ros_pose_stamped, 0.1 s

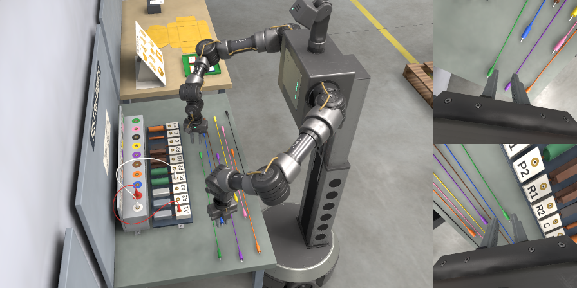R 523 -139 149, 1 2 -100, 96 -28 0, 26. L 473 346 131, 1 -2 -100, -96 -28 0, 26. Base. Camera 620 1331 1494, -10 -73 -68, -99 15 -2
right_pose: {position: {x: 0.5232, y: -0.1394, z: 0.1491}, orientation: {x: -0.801, y: -0.599, z: -0.009, w: 0.004}}
right_gripper: {position: 0.0262}
left_pose: {position: {x: 0.4735, y: 0.3462, z: 0.1312}, orientation: {x: 0.800, y: -0.600, z: 0.009, w: 0.007}}
left_gripper: {position: 0.0260}
base: {forward: 0.0000, left: 0.0000, turn_left: 0.000}

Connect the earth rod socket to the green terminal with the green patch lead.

right_pose: {position: {x: 0.5133, y: -0.1605, z: 0.1260}, orientation: {x: -0.761, y: -0.644, z: 0.057, w: -0.050}}
left_pose: {position: {x: 0.4836, y: 0.3744, z: 0.1171}, orientation: {x: 0.766, y: -0.639, z: -0.058, w: -0.050}}
base: {forward: -0.0001, left: 0.0000, turn_left: 0.000}
